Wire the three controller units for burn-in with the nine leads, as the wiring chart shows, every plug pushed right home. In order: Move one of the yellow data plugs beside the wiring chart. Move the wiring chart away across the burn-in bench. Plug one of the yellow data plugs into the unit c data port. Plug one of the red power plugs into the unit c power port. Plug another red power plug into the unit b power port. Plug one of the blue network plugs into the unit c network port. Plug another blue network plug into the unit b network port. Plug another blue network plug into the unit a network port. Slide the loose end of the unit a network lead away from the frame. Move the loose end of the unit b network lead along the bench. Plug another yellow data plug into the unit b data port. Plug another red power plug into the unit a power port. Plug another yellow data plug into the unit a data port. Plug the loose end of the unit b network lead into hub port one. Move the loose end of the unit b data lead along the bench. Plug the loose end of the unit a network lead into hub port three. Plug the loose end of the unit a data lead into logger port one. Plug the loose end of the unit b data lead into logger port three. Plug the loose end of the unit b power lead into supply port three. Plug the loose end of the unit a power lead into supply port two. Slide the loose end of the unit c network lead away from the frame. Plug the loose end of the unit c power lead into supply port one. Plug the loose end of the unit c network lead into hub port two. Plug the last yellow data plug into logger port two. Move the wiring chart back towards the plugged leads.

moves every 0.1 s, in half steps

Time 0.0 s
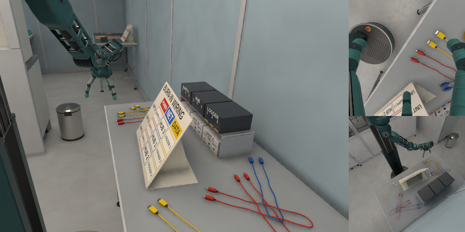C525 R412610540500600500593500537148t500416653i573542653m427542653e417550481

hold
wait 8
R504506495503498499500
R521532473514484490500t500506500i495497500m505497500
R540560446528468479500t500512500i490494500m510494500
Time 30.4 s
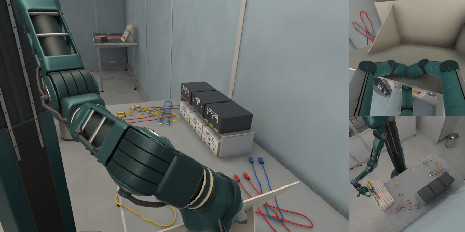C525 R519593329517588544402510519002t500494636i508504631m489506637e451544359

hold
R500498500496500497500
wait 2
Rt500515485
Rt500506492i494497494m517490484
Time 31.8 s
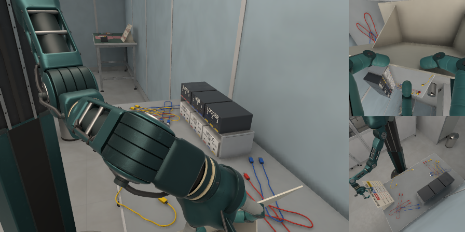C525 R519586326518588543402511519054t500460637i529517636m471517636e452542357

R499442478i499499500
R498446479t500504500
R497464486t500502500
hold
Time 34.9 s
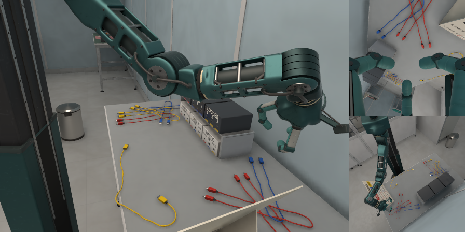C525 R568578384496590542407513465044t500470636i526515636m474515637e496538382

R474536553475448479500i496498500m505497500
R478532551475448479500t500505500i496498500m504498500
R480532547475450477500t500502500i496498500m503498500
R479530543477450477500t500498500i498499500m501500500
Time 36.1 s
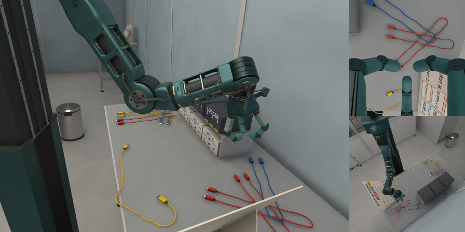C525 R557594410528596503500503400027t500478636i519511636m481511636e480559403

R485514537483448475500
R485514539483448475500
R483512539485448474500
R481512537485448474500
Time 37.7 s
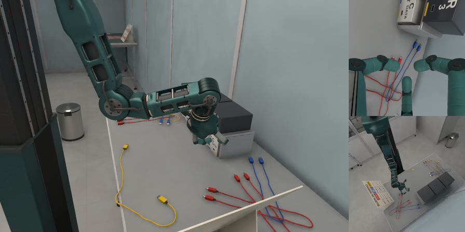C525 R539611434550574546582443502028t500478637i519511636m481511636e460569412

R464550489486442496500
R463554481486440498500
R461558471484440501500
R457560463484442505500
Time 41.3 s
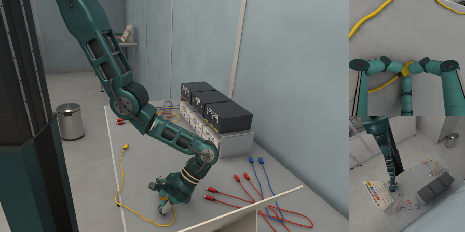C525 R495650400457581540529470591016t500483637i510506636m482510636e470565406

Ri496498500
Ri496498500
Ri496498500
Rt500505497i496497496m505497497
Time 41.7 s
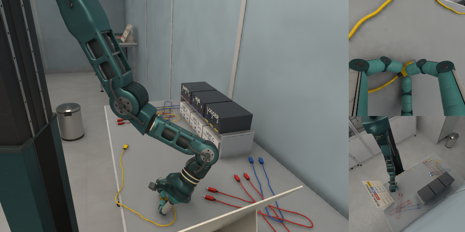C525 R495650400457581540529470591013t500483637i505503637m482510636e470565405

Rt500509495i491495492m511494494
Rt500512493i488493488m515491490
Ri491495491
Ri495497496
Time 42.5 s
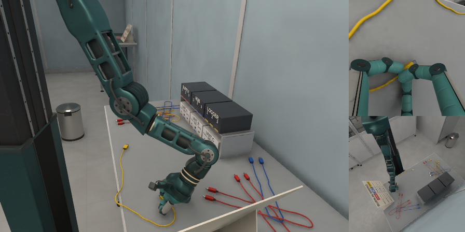C525 R495649400456580540529470591012t500485636i494497627m482510636e470565406

R506452514502506500500
R533442541506526494500
R556448568510546488500
R565456582510556488500
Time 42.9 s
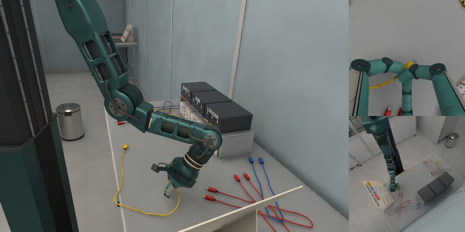C525 R503639410472581552546464581012t500485637i494497627m482510636e466567407

R561464586510558490500
R555474584512560494500
R549482584512560496500
R543488581510562500500m516491489
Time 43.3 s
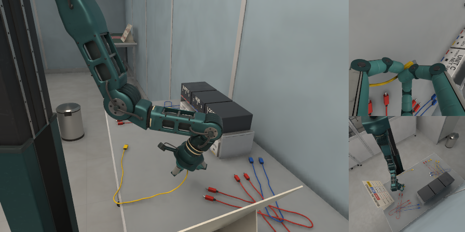C525 R515634428500578563573458553012t500485637i494497627m482510636e464568409

R539492579508562502500
R537498575508562504500
R533504573508562506500
R528508571506562508500
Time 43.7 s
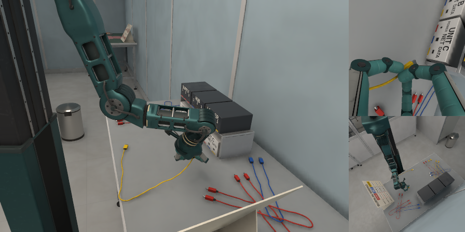C525 R523634443525576560590459515011t500485637i494497627m482510637e460569413

R524512567504562508500
R522516563502560510500
R520518561502560512500
R520522559500560512500
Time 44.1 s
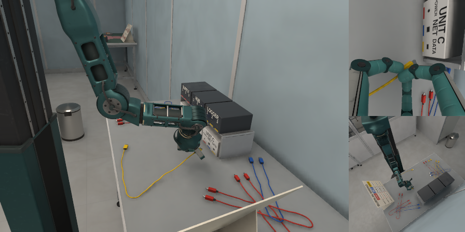C525 R527637456542578546591466475011t500485637i494497627m482510637e456570416

R518524555498560512500
R520528551496560514500m517492488
R522530545496556512500
R531528535498536508500
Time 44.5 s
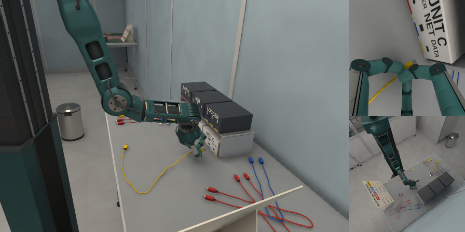C525 R532643466549583525577472442011t500485637i494497627m482510637e457570421

R537524523m517492488
R528514511500502500500m517492488
Rm517492488
Rt500509494i502501501m515493490
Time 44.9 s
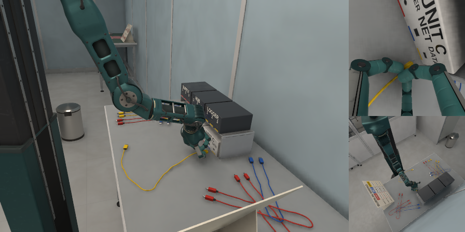C525 R536646468549584524575473440011t500485637i494497627m482510637e464567424

Rt500505496i505503504m511496493
Rt500504497i507504505m509497494
Rm509497495
Ri503502503m509497495
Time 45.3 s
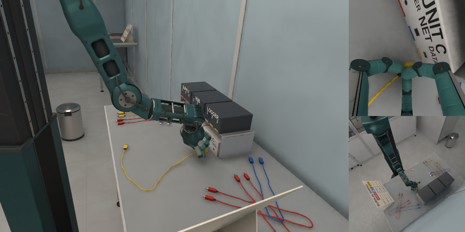C525 R536646468549584524575473440007t500485637i500500631m482510636e463567424

R506500504500502496500m509497495
R514498508502502490500m509497495
R514498508502502490500m509497495
R508498506502502494500m509497495
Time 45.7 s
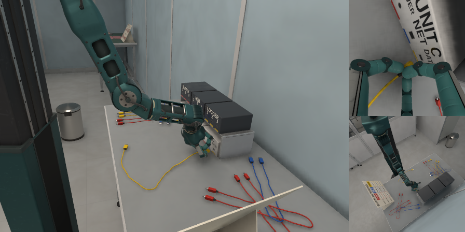C525 R539645469554581524573469439007t500485637i500500632m482510636e463567424

R502498502m509497495
Rm509497495
Rm509497494
R504500502m509497494
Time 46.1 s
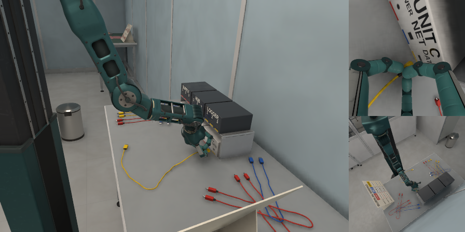C525 R539645469554580524572469438007t500485637i500500632m482510636e463567424

R512500506500500498500m509497494
R516500507m509497495
R514500506m509497495
R512498504m509497495
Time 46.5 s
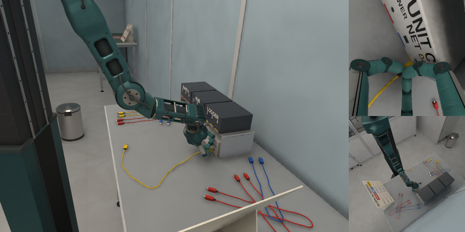C525 R542645470555580524572469438007t500485637i500500632m483510636e466566425

R508500502m509497495
R508498502m509497495
Rt500506497i498499499m511496494
Rt500507496i497498498m512496493
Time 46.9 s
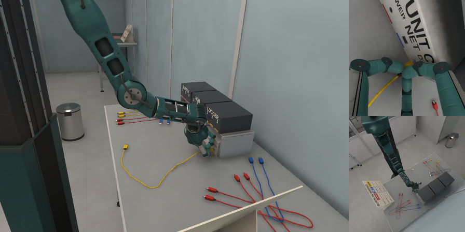C525 R542645471555580524572469438007t500484637i500500632m483510636e467566425

Rt500508495i496498496m514495491
Rt500509494i496498496m515494490
R508498502500500498500t500515489i490494489m522489482
R514498504502500496500t500522481i484491480m530485470
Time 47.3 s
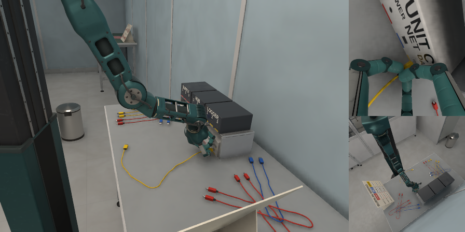C525 R542645471555580524572469438012t500485637i493496625m483510636e467566425

R520496505502500494500t500523480i486492483m530484469
R524494507502500494500t500525480i491495493m532483468
R528492507502500492500i499499505m532483468
R530492509i502501509m532483468
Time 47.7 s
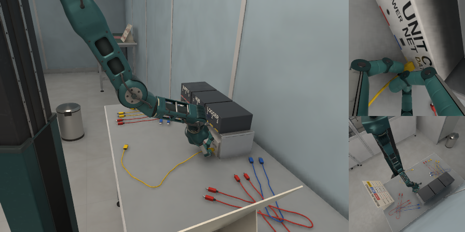C525 R544645471557578525571467438020t500486637i482490616m482510636e468565426

R528494507502500494500t500524479i501501505m532483468
Ri499500499m532483468
Ri498499495m532483467
Rm532483468
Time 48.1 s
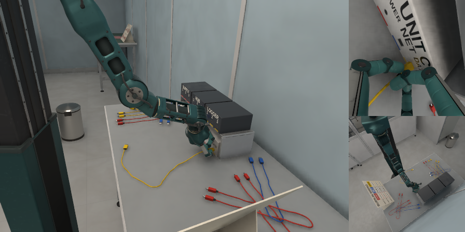C525 R544645471558578525571467438020t500486637i482490617m482510636e469565426

Rt500524478i500500499m532483468
R520496505t500521481i504502505m530485473
R518496505t500518485i507504509m527487479
R514496504t500515489i509505511m523490484
R512498504t500511491i510506509m519493488
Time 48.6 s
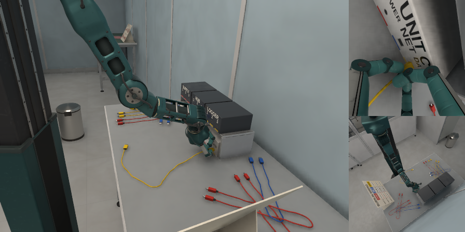C525 R544645471558578525571466438016t500486637i487493623m482510636e468565426

R508498502t500508495i510506508m514496493
R504500500t500506496i509505507m511497495
R498500498t500505497i507504505m510498496
R492500498t500504497i507504505m508498496
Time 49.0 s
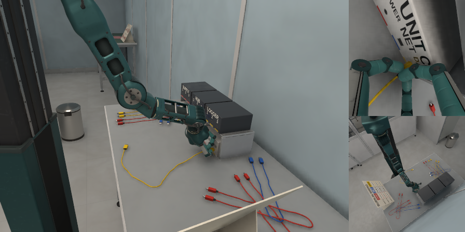C525 R544645471559577525571466438010t500485638i495497630m483510637e467566425

R486502496t500502498i502501502m504499498
R480502495t500501500i497499498m500500499
R476500493t500499500i497498497m499501500
R478494493t500498500i501500499m497502500
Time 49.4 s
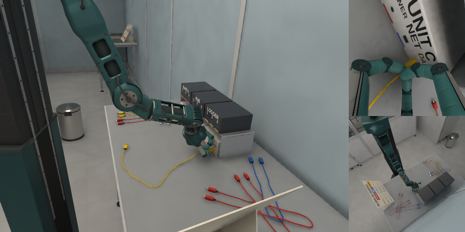C525 R541645470559577525571466438009t500485638i496498630m483510636e463568424

R482492495t500493499i514508503m492504500
R484490495t500493499i521512506m492505500
R486490496t500495499i520511506m495503500
Rm499500500
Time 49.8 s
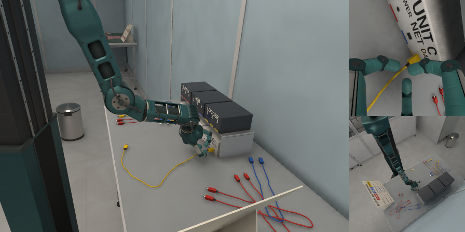C525 R537643469559577525571466438027t500478637i513507634m476514637e458569422

Ri506504502m502499500
Rm504498500
Rm504498500
hold
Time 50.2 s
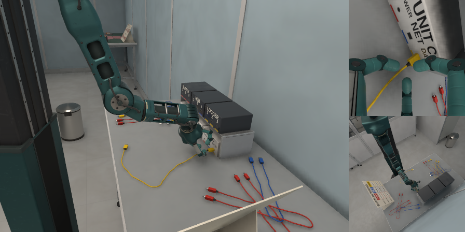C525 R537643469559577525571466438029t500477637i518511636m479512637e458569422

R496496496t500503500i498499500m502499500
R473474483498492500500t500501499i499499499m501499499
R451452464496482498500t500504498i494497497m506497497
R446448446492466496500t500499500i499500500m501499500
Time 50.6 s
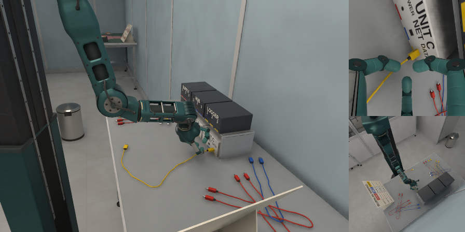C525 R532638466558577528574465443025t500479636i517510635m481511636e451571419

R454460436490454494500t500504498i495497497m505497497
R462470431488448492500t500500501i502501502m500500502
R468478429488446492500t500502499i497498499m504498499
R469484425488446494500t500499501i503502502m499501502
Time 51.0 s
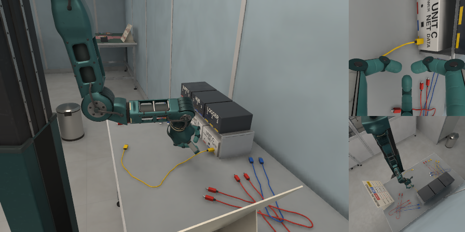C525 R523631452550577541587457475020t500481635i515509635m484509636e445572415

R471490421490446494500i502501501
R475496417490444494500t500499501
R479502413490444496500
R485512408490446498500
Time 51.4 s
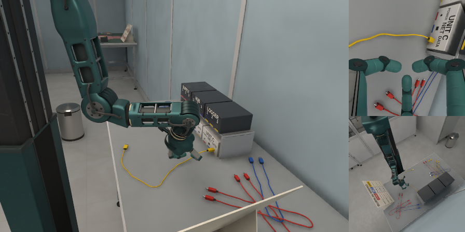C525 R517629435534578552587453513022t500481636i516510636m483510636e448572413

R489520404490446498500
R491524400490446500500
R491524404490448502500
R492516438492466502500
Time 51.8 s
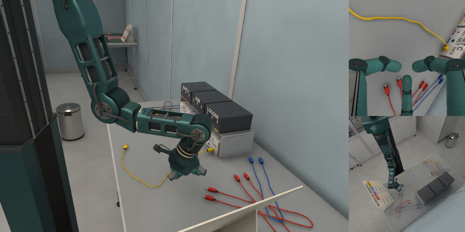C525 R515634416514581557576454546022t500481636i517510636m483510636e457570408

R495506474
hold
hold
hold
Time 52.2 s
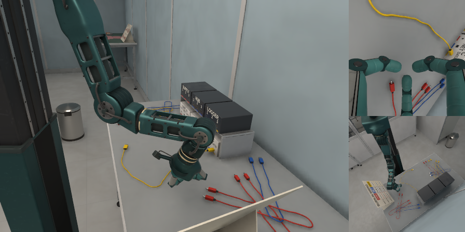C525 R514635412510582556573456552022t500481636i517510636m483510636e458569407

hold
B504500502
B515500508
B531501518
